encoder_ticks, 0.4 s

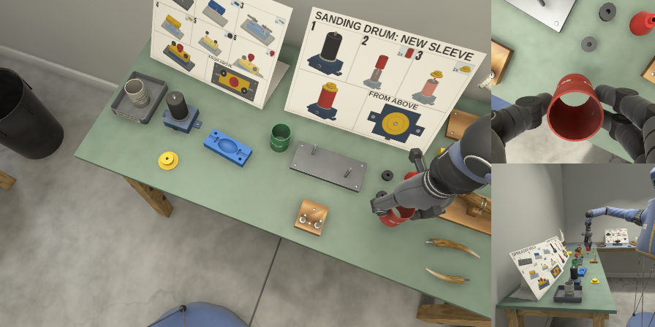R joints 132 69 -132 127 -79 10 -142, 562 -450 141, 1 1 -100, 28 -96 -1, 45, tips 0 -34 176, 15 34 178, -15 34 178. Torso joints 627. Base. Camera 285 -169 901, 38 10 -92, 21 -98 -2
3550,2828,547,3498,1147,2157,432,45,0,-34,176,15,34,178,-15,34,178,627,0,0,2048

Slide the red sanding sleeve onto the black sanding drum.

3545,2688,613,3494,1174,2241,536,30,0,-22,173,15,23,176,-15,24,176,627,0,0,2048
